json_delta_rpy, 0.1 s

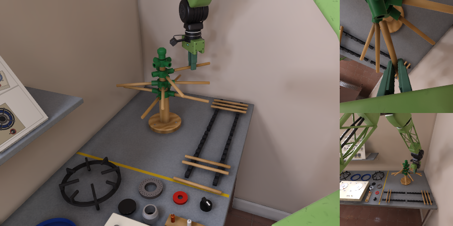R 917 -55 240, 0 0 -100, 100 -3 0, 10. Base. Camera 24 465 688, 76 -35 -54, -43 -90 -3

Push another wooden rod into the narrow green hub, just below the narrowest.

{"arm": {"position": {"x": 0.1, "y": 2.5, "z": -0.2}, "grip": 0.00}}
